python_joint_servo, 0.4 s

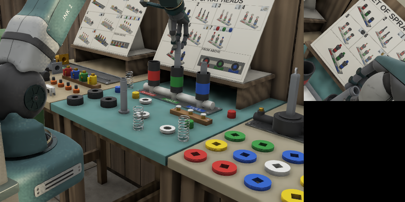R joints -3 33 74 34 3, 745 53 199, 3 3 -100, 100 1 3, 12, tips 15 31 124, 25 57 126, 6 60 125. Torso joints 526. Base. Camera -337 -580 413, 78 53 -32, 57 -82 1
arm.servo_j([-0.053, 0.580, 1.292, 0.597, 0.054])
arm.gripper.move(0.012)
arm.move_thumb(0.015, 0.031, 0.124)
arm.move_index(0.025, 0.057, 0.126)
arm.move_middle(0.006, 0.060, 0.125)
torso.move(0.526)
base.move(0.000, 0.000, 0.000)

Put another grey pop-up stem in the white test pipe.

arm.servo_j([-0.053, 0.623, 1.368, 0.477, 0.055])
arm.gripper.move(0.000)
arm.move_thumb(0.016, 0.047, 0.119)
arm.move_index(0.022, 0.047, 0.122)
arm.move_middle(0.006, 0.053, 0.122)
